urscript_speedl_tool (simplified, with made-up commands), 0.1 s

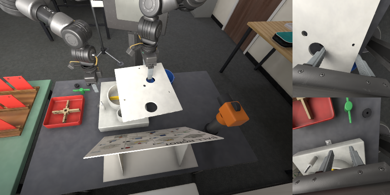R -237 562 467, 0 100 -1, -14 1 99, 45. L 29 462 497, 1 100 1, -25 0 97, 82. Base. Camera 667, 4 81 58, 100 -5 0

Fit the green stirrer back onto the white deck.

right: speedl(in_tool([0.198, 0.086, 0.083, 0.00, 0.00, 0.00]), a=5)
right: rq_move(151)
left: speedl(in_tool([0.173, 0.095, 0.120, 0.01, -0.01, 0.16]), a=5)
left: rq_move(88)
set_base([0.000, 0.000, 0.00])
